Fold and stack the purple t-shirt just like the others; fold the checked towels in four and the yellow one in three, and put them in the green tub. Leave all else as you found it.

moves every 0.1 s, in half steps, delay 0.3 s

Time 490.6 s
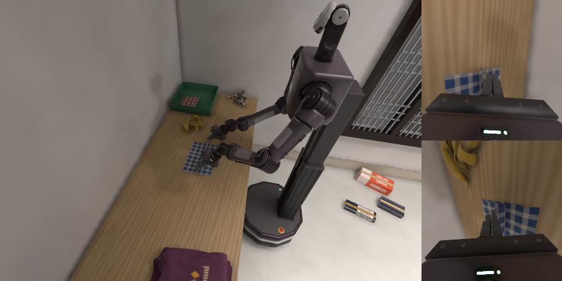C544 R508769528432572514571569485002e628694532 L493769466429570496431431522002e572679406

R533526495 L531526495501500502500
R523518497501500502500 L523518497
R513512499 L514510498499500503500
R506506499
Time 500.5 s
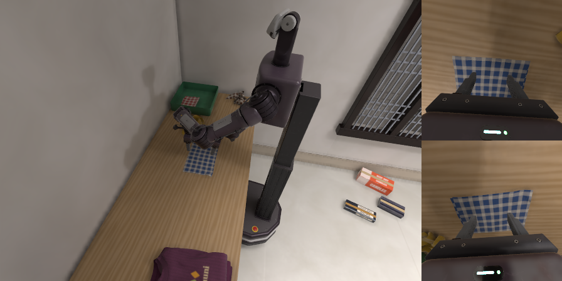C544 R515761495480598505479500402070e597704531 L477761503500600500521500598070e501674436

hold
hold
hold
hold
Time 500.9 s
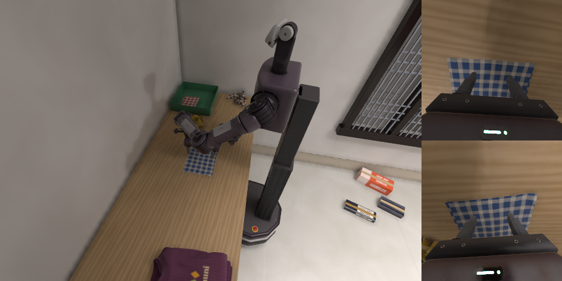C544 R515766495480598505479500402070e594712532 L477767503500600500521500598070e501681435

hold
R501502502 L503504501
R501508502 L503508501
R503516501 L502514499
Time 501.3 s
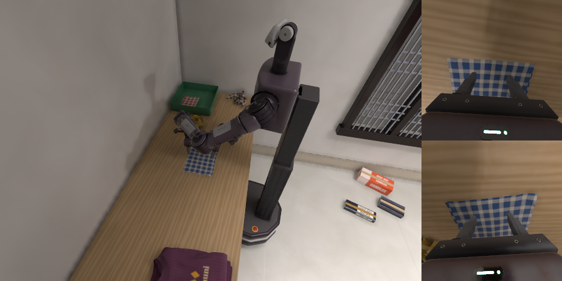C544 R515766495480598505479500402070e595711532 L477766503500600500521500598070e501681435

R503522501 L503522498
R503528501 L504530500
R501534502e519498486 L504536500
R504536502e516500492 L503538498
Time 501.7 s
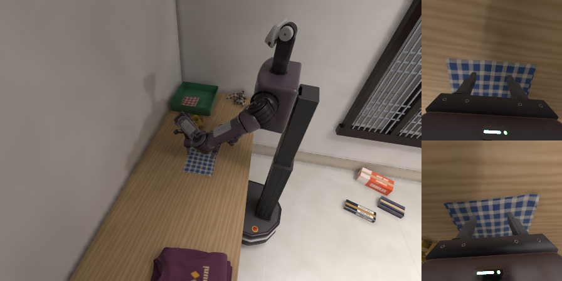C544 R515770495480598505479500402070e598711529 L477770503500600500521500598070e502682436

R503536501e514498492 L504536500
R501530502e509498492 L504532500
R501524502498500501500e505500497 L504526500
R503516501e501500502 L502516499
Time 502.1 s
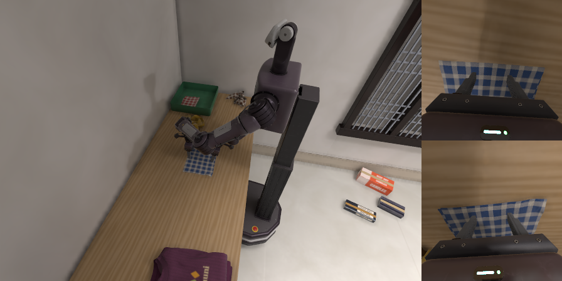C544 R515778495480598505479500402070e601711527 L477778502500600500521500598070e503684438

R503510501e498500504 L501508502
L503504501
hold
hold
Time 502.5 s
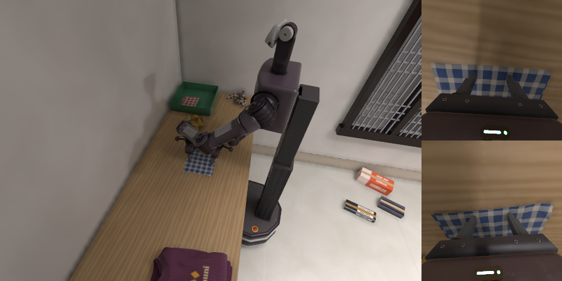C544 R515782495480598504479500402070e602711527 L478783502500600500521500598070e504685439

hold
R501502502 L503500501
R500504500 L503502501
R500504500 L503504501
R501504502500500500492 L500504500500500500492
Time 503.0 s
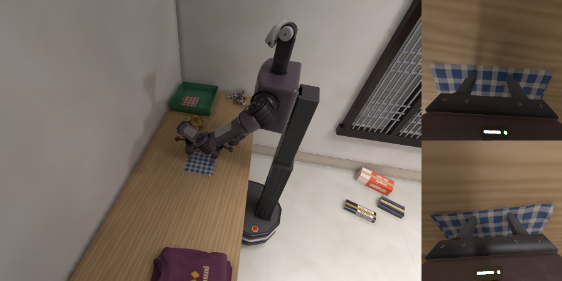C544 R515783496479598504479500402070e602711527 L478783502500600500521500598070e505685439

R501506502
hold
L500504500
L502504499
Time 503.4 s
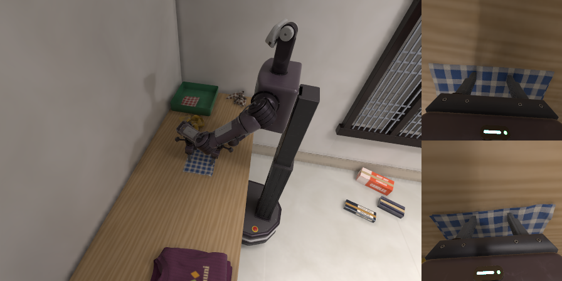C544 R514783495480598504479500402070e602711527 L478784502500600500521500598067e505685439

R503506501500500500497 L502504499
R503506501500500500490 L502504499500500500490
hold
hold
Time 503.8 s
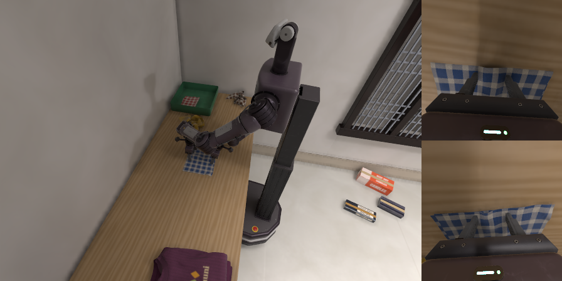C544 R514783495480598504479500402060e602711527 L478784502500600500521500598062e505685439

hold
R504506502500500500490 L502504499500500500492
hold
hold
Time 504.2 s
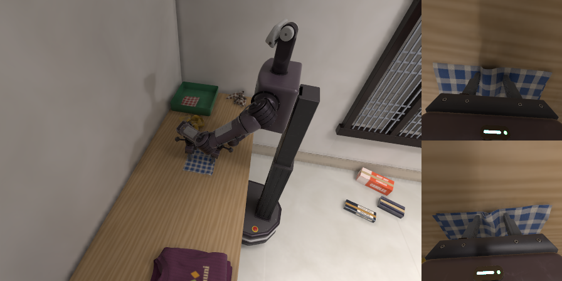C544 R514783495479598504480500402053e602711527 L478784503500600500521500598052e505685439

hold
R503506501500500500492 L501506497500500500490
hold
L502504499
hold
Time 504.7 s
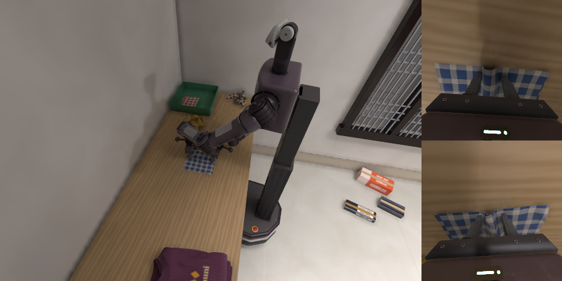C544 R514783495479598504480500402038e602711527 L477784503500600500521500598039e505685439

R504506502500500500490 L501504497500500500491
hold
hold
hold
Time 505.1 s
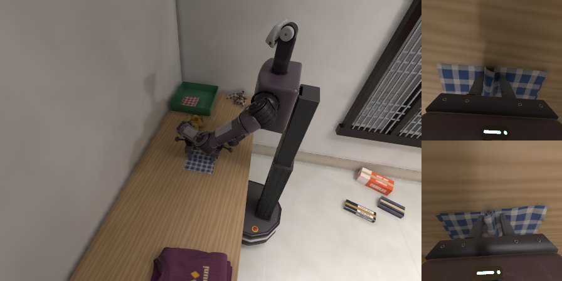C544 R514783495479598504480500402027e602711527 L477784503500600500521500598027e505685439

R506506501499500498490 L502506499498500501490
hold
L502504496
hold
R504508500500500500491 L501504497500500500492
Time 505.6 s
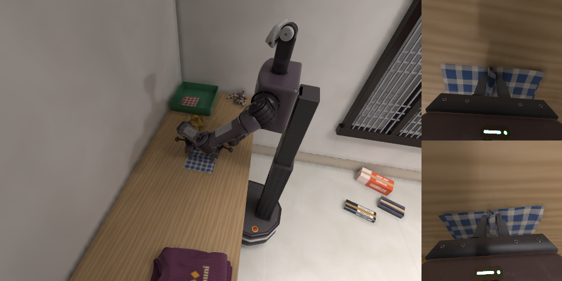C544 R514783495479598504480500402018e602711527 L477784503500600500521500598017e505685440

hold
R504506500502500499493 L502506499500500500495
R504506500502500499493 L502506499500500500495
R506508501499500498493
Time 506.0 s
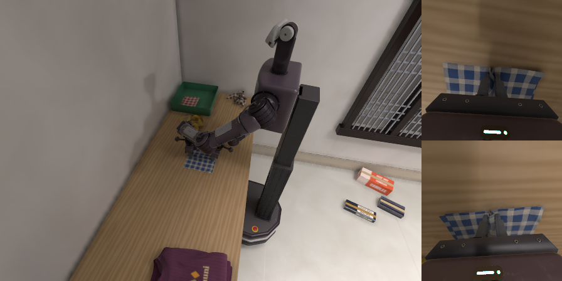C544 R514783495479598504479499402014e603711527 L477784503500600500521500598010e505685439

L502504499
hold
L502504499500500500490
hold
